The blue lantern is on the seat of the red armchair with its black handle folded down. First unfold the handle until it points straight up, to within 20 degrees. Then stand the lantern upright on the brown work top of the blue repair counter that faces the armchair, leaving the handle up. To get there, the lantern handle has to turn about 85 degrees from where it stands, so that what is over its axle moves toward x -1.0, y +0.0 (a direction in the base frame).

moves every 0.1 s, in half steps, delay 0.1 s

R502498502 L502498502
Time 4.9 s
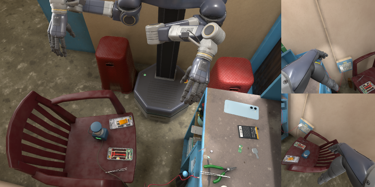C560 R411669413500600500479500402096t515488623i521606624m504606625r487607622l472604602e405672492 L534674353458586471509536593096t515512623i521394624m504394625r487393622l472396602e511677435

Rm500498500
Ri498500500m500481499r500489501l500498501
Ri496500500m500456485r500458494l502476507
Ri495500500m502446462r502437467l506446496
Rm502461457r503451448l507440468
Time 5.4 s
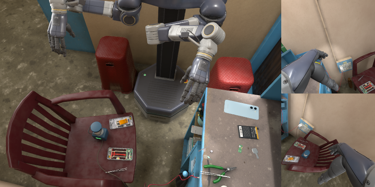C560 R411669413500600500479500402091t515488623i519605624m504582622r487588622l472597606e405672492 L534674353458586471509536593096t515512623i521394624m504394625r487393622l472396602e511677435

Ri498500500m502484471r502479458l505464455 L504500502
Rl501490466
Rm500499494l500501485
Rm500500495r500500498
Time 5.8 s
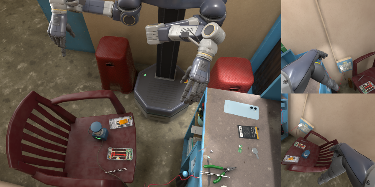C560 R411669413500600500479500402071t515488623i515605624m506544579r490539571l479538566e405672492 L534674353458586471509536593096t515512623i521394624m504394625r487393622l472396602e511677435

R504510496498502500500r500500498l500501497 L500504504
R506526490498506500500r500500498 L498514510498502500500
R508548482496512498500r500500498 L494526516498506500500
R511568472494518496500 L489536522498508498500
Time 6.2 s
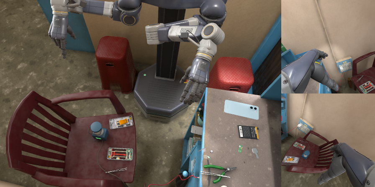C560 R412672412500600500477500403072t515488623i515606624m506544574r490539568l478539560e405674492 L534675354458586471510536593096t515512623i521394624m504394625r487393622l472396602e511678436

R511580466492524494500r500501499l501500500e498544504 L485544526496510498500
R513584464490530494500r500501499 L485552530494514498500
R513584466488532494500e500526502 L485558532492518496500e491536530
R513580468488532494500e500548496 L483558534492518496500e494518518
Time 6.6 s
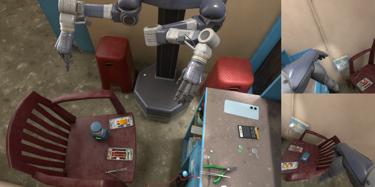C560 R413689405504600494460496409072t515488623i515606624m506544574r490540567l479539560e404684493 L530685359457586472518539590096t515512623i521394624m504394625r487393622l472396602e509686441

R513574470488532494500e502556486 L483558534492520496500e495540528
R511572470490532494500e502546484 L479560531492520494500e499548528
R509572472490532494500e504540484 L481560532492522494500
R511568472488532494500e504542482 L483556532492522496500
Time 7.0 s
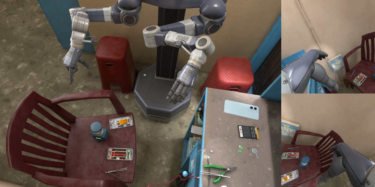C560 R416707397506599484438491422072t515488623i515606624m506544574r490540567l479539560e404694492 L526699366456586473533543584096t515512623i521394624m504394625r487393622l472396602e508694447

R511566474488534492500e507540476 L485554532492522496500
R511564474490534492500 L485554532492522496500
R511566474490532494500 L483554530492522496500
R511566474490532494500 L483554530492522494500
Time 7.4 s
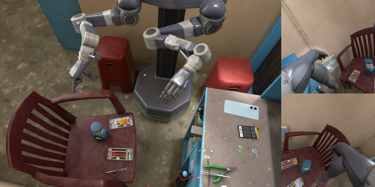C560 R417722390507597475420490441072t515488623i515606624m506544574r490540567l479539560e406703487 L522711373455586475548547574096t515512623i521394624m504394625r487393622l472396602e509703453

R511566474490532494500e515542466 L483554532492522494500e509534524
R511566472488534494500e517542464 L485554532492522496500e509530524
R511566472488534494500e523546463 L483556532492522496500e511534526
R511570472490532494500e527546463 L483558532492522496500e515536530
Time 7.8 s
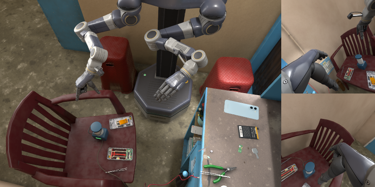C560 R419737383504594466408491463072t515488623i515606624m506544574r490540567l479539560e409713479 L518723379454586477562549561096t515512623i521394624m504394625r487393622l472396602e511711458

R511572470490532494500e529546461 L483558532492522496500e515534532
R513574470490532494500e533546461 L481558534492520496500e515530534
R513580468490532494500e537546459 L481558534492520496500e517528536
R513584464488532494500e541544457 L483558532494518496500e517526536
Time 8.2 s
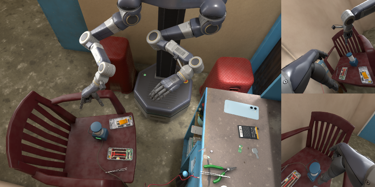C560 R421753376500591458401494487072t515488623i515606624m506544574r490540567l479539560e415724471 L514737386454586479572551547096t515512623i521394624m504394625r487393622l472396602e514719466

R515586464490530494500e543540457 L485552530496514496500e515520534
R515582466492526494500e541532459 L485546526496510496500e513514530
R511568472492520496500e535522467 L487536522496508498500
R509550478494514498500 L492528516498506500500
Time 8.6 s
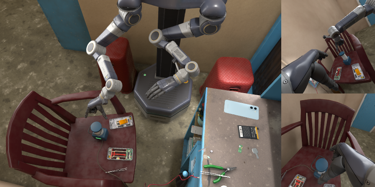C560 R424773368494588452401499510072t515488623i515606624m506544574r490540567l479539560e424732461 L510748393454587480579550537096t515512623i521394624m504394625r487393622l472396602e518723474

R506530488 L498516510
hold
hold
L500498502
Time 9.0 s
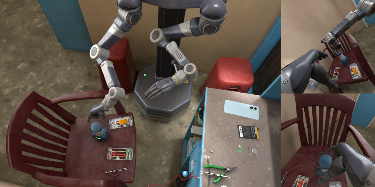C560 R425780365492587451401500517072t515488623i515606624m506544574r490540567l479539560e428735458 L508753395454586481579550534096t515512623i521394624m504394625r487393622l472396602e519724476

hold
hold
R502496502
hold
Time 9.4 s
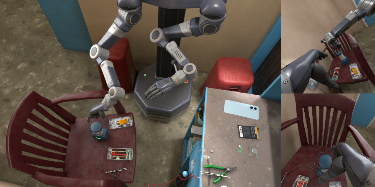C560 R425780365492587451401500516072t515488623i515606624m506544574r490540567l479539560e428735458 L508752395454587481580550534096t515512623i521394624m504394625r487393622l472396602e519724476

hold
R500498500500502500500
R494508494500504500500
R486520488500504500500
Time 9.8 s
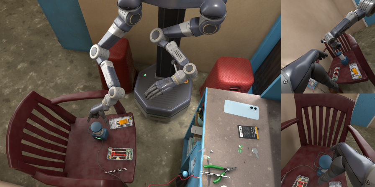C560 R424780364491587451402500517072t515488623i515606624m506544574r490540567l479539560e428735458 L508752395454586481580550534096t515512623i521394624m504394625r487393622l472396602e519724476

R482530484500506500500
R483536480500508500500 L502500502
R485538478
R489536480e511496476
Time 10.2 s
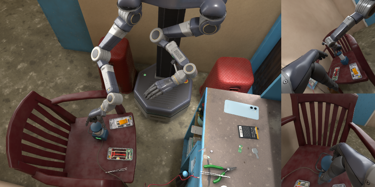C560 R420788360489587452403500522072t515488623i515606624m506544574r490540567l479539560e431735454 L508753395454586481579550534096t515512623i521394624m504394625r487393622l472396602e519724476

R492530484e507496480
R496520488
R500508494
hold
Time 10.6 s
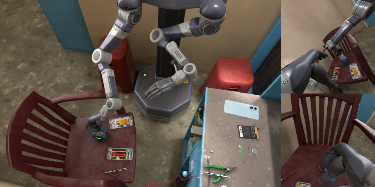C560 R418794357489587452403500522072t515488623i515606624m506544574r490540567l479539560e433735450 L508753395454587481580550534096t515512623i521394624m504394625r487393622l472396602e519724477

hold
Rt500504501i500496501
hold
Rt500504501i500494501
Rt500507501i500492501
Rt500506500
Rt500505500i500495500
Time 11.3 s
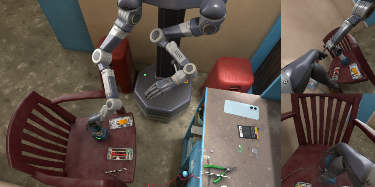C560 R418794357489587451402500522062t515494624i515597625m506544574r490540567l479539560e433735450 L508753395454587481580550534096t515512623i521394624m504394625r487393622l472396602e519724477

Rt500504500i500501500
Rt500505500
Rt500505500
Rt500504500
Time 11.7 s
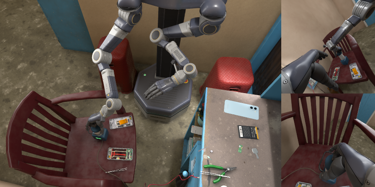C560 R418794357489587451402500522053t515502624i515597625m506544574r490540567l479539560e433735450 L508753395454586481580550534096t515512623i521394624m504394625r487393622l472396602e519724477

Rt500502500i500497500r500500499
Rt500503501i500495501m500500497r500500497l500500498
Rt500504501i500495501
Rt500505500m500500497r500500497l500500497
Rm500500497r500500497
Rr500501498l500501498
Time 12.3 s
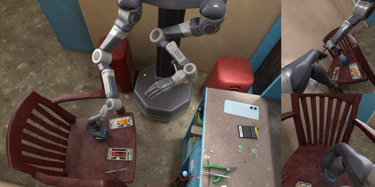C560 R418794357489587451402500522052t515503625i515595626m506544571r490540564l479539557e433735450 L508753395454587481580550534096t515512623i521394624m504394625r487393622l472396602e519724477

Rt500504500m500500498r500501498
hold
R500494502
R502490504498500500500
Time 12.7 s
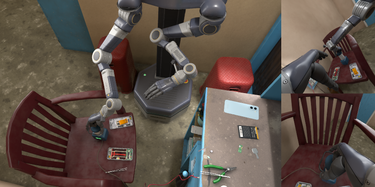C560 R418794357489587452402500522052t515503624i515595626m506544569r490541561l478540555e433735450 L508753395454587481580550534096t515512623i521394624m504394625r487393622l472396602e519724477

R502486506
R502484508
R504482510
R504484512
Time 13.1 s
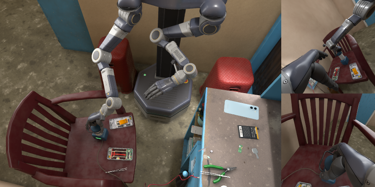C560 R418792357489586451403500522052t515503624i515595626m506544568r490541561l478540555e432735451 L508753395454587481580550534096t515512623i521394624m504394625r487393622l472396602e519724477

R504486514
R504488516
R506490516
R506492516
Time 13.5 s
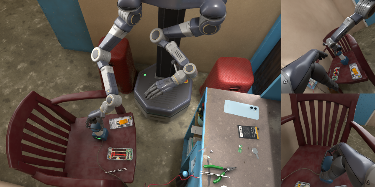C560 R419789360489586451402500522052t516502624i515595626m506544568r490541561l478540555e431735454 L508753395454586481580550534096t515512623i521394624m504394625r487393622l472396602e519724477

R504494514
R504496512
R504498508
hold
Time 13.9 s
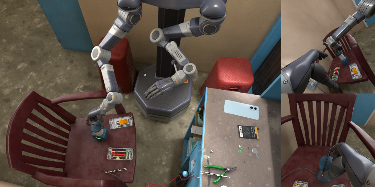C560 R419788363489586451403500522052t516503624i515595626m506544568r490541561l478540555e430736457 L508753395454587481580550534096t515512623i521394624m504394625r487393622l472396602e519724476

hold
hold
Rt499504500i500497500
Rt500501500i500499500
Rt500499500i500501500
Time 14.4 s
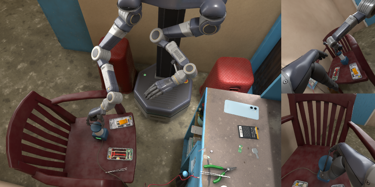C560 R420788363489586451403500522052t516503624i515595626m506544568r490541561l478540555e430736457 L508753395454587481580550534096t515512623i521394624m504394625r487393622l472396602e519724476

Rt500498500i500502500
Rt500496500i500503500
Rt500495500i500504500
Rt500491500i500504499m500500503r500500502l500500502
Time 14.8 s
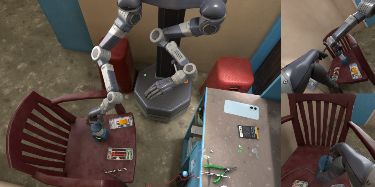C560 R420788363489586451403500522056t516500624i515598625m506544568r490541561l478540555e430736457 L508753395454587481580550534096t515512623i521394624m504394625r487393622l472396602e519724476

Ri500501500m500500504r500499503
Rt499497500m500500504r500499503
Ri500501500m500500503r500500502l500500501
R502496500500498502500r500500502l500500501
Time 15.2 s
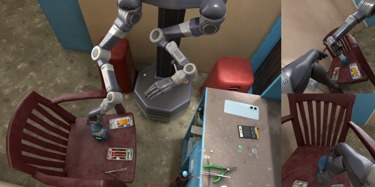C560 R420788363489586451403500522066t516491624i515601625m506544572r490540564l478540557e430736457 L508753395454587481580550534096t515512623i521394624m504394625r487393622l472396602e519724476

R500492500502488508500e490492504
R500488500504478514500i500501500e482488514
R500484502504472516500l501499502e479488519
R500482500504468518500
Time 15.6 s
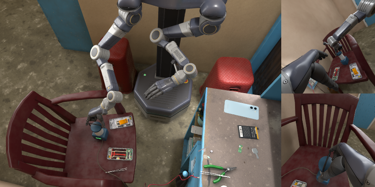C560 R419787363489587451401495514065t515492624i515601625m506544574r490540565l478540558e428735458 L508753395454586481579550534096t515512623i521394624m504394625r487393622l472396602e519724476

R498484500504466518500l500499501
R500488500504468518500
R500492502502482512500
Rl501500500
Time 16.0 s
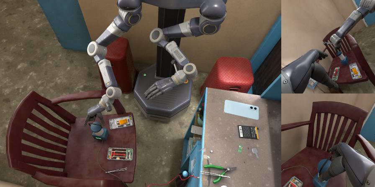C560 R419784363489587451402481489065t515492624i515602625m506544574r490540566l478539560e424733463 L508753395454586481580550534096t515512623i521394624m504394625r487393622l472396602e519724476

hold
R502498500500500500500
R502498500500498500500t500504500i500495500
R502498500502486506500t500512500i500488500
R502498500504474514500t500511500i500488500e482482514
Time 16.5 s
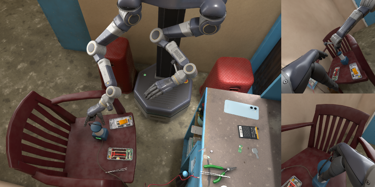C560 R419783363489586451403479486063t515493625i515600625m506544574r490540566l479539560e423732464 L508753395454587481580550534096t515512623i521394624m504394625r487393622l472396602e519724476

R502498500504468518500t500510500i500488500
R502496500504468518500t500511500i500487500
R502498502504468518500t500511500i500488500
R500498500502468518500t500510500i500488500e478476513
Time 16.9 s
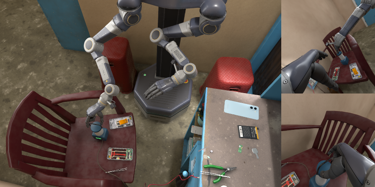C560 R419783363489587451412469464040t515508625i515583625m506544574r490540566l479539560e419729468 L508753395454586481580550534096t515512623i521394624m504394625r487393622l472396602e519724477

R502498500504470516500t500509500i500488500
R502496502504470516500t500509500i500488500
R502498502504468518500t500509500i500490500
R500498502504468518500t500511500
